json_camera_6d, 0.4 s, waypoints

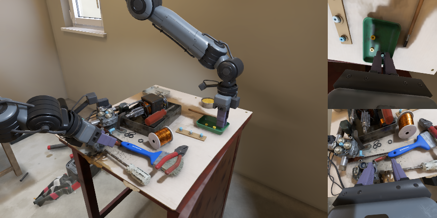R -181 90 646, 45 37 81, 76 32 -57, 50. L 217 52 787, -1 88 47, 61 -37 70, 12. Base. Camera 440, 1 -88 -47
{"right": {"position": [-0.181, 0.090, 0.646], "rotation": [0.472, -0.871, 0.138, 0.759, 0.322, -0.565], "gripper": 0.050}, "left": {"position": [0.217, 0.052, 0.787], "rotation": [-0.791, -0.296, 0.536, 0.612, -0.367, 0.700], "gripper": 0.012}, "base": [0.000, 0.000, 0.000]}

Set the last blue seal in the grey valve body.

{"right": {"position": [-0.181, 0.090, 0.648], "rotation": [0.519, -0.820, 0.241, 0.760, 0.313, -0.570], "gripper": 0.050}, "left": {"position": [0.199, 0.025, 0.766], "rotation": [-0.791, -0.297, 0.535, 0.612, -0.366, 0.701], "gripper": 0.010}, "base": [0.000, 0.000, 0.000]}
